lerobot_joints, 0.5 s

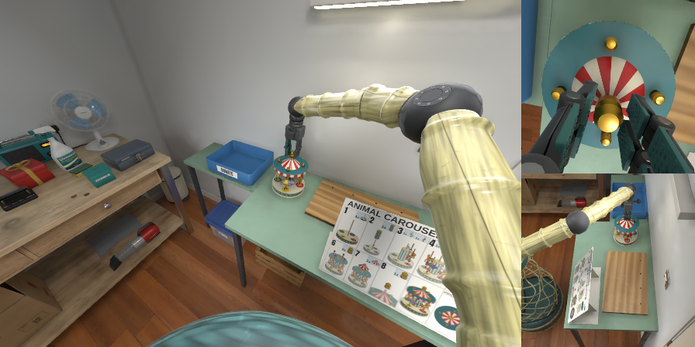R joints 114 3 50 60 -49 -73 -118, 920 72 240, 0 0 -100, -34 -94 0, 34. Torso joints 670. Camera 134 23 711, 76 21 -62, 27 -96 0
{"j1.pos": 114.0, "j2.pos": 2.9, "j3.pos": 50.2, "j4.pos": 60.3, "j5.pos": -48.6, "j6.pos": -72.9, "j7.pos": -118.1, "grip.pos": 31, "t1.pos": 670.3}

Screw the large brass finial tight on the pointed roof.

{"j1.pos": 114.3, "j2.pos": 2.5, "j3.pos": 49.2, "j4.pos": 60.1, "j5.pos": -47.6, "j6.pos": -72.6, "j7.pos": -112.4, "grip.pos": 11, "t1.pos": 670.9}
